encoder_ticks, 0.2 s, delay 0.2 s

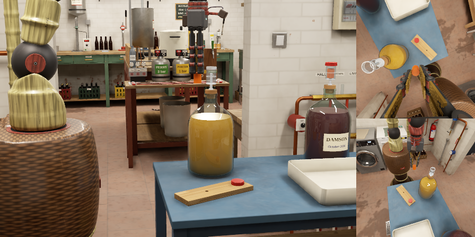R joints -1 12 -2 112 -1 58 -148, 531 11 393, -1 -1 -100, -50 -87 1, 23. Torso joints 255. Camera 32 -1399 527, 29 94 -20, 96 -29 -1
2031,2187,2023,3324,2042,2709,359,23,255

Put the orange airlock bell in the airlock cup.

1942,2234,1992,3206,2048,2810,393,21,255
